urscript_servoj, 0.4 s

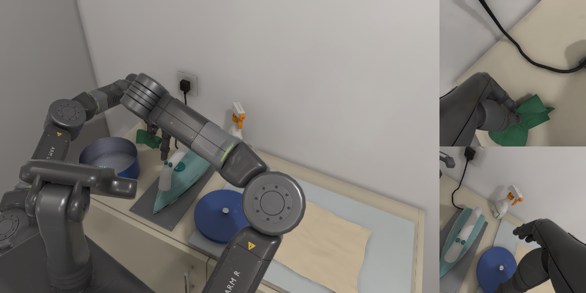R joints 142 5 -83 88 -86 97 -96, 430 82 298, 0 0 -100, 100 0 0, 96, tips 15 -12 123, 21 106 124, 4 106 125, -13 107 122, -28 104 102. L joints -64 142 50 42 124 -70 0, 633 419 9, -44 -8 -89, -89 -3 44, 0, tips 14 -38 126, 17 -51 125, 6 -45 63, -10 -43 56, -22 -42 51. Torso joints 172. Camera -12 -327 836, 62 41 -68, 58 -81 4
servoj([2.4790, 0.0849, -1.4503, 1.5345, -1.4933, 1.7016, -1.6809]) # right
rq_move(0) # right
set_thumb([0.015, -0.012, 0.123]) # right
set_index([0.021, 0.106, 0.124]) # right
set_middle([0.004, 0.106, 0.125]) # right
set_ring([-0.013, 0.107, 0.122]) # right
set_little([-0.028, 0.104, 0.102]) # right
servoj([-1.1122, 2.4819, 0.8742, 0.7327, 2.1683, -1.2183, 0.0071]) # left
rq_move(255) # left
set_thumb([0.014, -0.038, 0.126]) # left
set_index([0.017, -0.051, 0.125]) # left
set_middle([0.006, -0.045, 0.063]) # left
set_ring([-0.010, -0.043, 0.056]) # left
set_little([-0.022, -0.042, 0.051]) # left
set_torso([0.172])

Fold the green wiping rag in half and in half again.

servoj([-1.1065, 2.4492, 0.8992, 0.8101, 2.1819, -1.1190, 0.0633]) # left
set_thumb([0.016, -0.052, 0.122]) # left
set_index([0.018, -0.040, 0.122]) # left
set_little([-0.021, -0.041, 0.051]) # left
